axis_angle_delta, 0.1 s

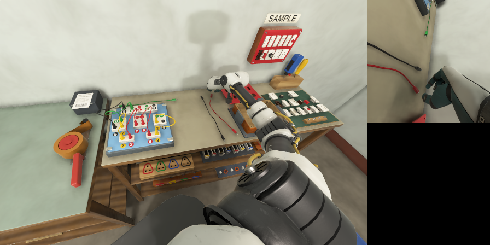R 523 -650 51, 35 -49 -80, 81 59 0, 5, tips 15 32 124, 15 61 125, 6 44 74, -10 40 66, -21 39 60. Base. Head -38 46. Camera 95 -56 578, 48 -42 -77, -61 -79 5

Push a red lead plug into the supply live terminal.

position: 0.2 0.1 -0.8; rotation: 0.85 -0.09 0.52 0.4; gripper: 0.6; thumb: 0.0 0.0 0.0; index: 0.0 0.0 0.0; middle: 0.0 0.0 0.0; ring: 0.0 0.0 0.0; little: 0.0 0.0 0.0
base: 0.0 0.0 0.0
